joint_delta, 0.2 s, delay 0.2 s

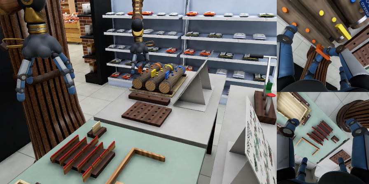R joints 91 60 -102 125 59 -97 -55, 473 -422 340, 0 0 -100, 0 100 0, 195, tips 0 -110 179, 109 0 179, 0 109 179, -109 0 179. L joints 76 78 -140 120 45 -57 -113, 404 382 166, 4 2 -100, 100 5 4, 6, tips 0 14 175, 115 0 177, 0 -11 174, -117 0 177. Torso joints 643. Base. Camera 1100 -882 621, -45 79 -41, 87 48 -2

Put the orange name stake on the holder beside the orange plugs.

R499500500500500500500500 L497487491480491509499494t500488492i500500500m500518489r500500500 B500500500
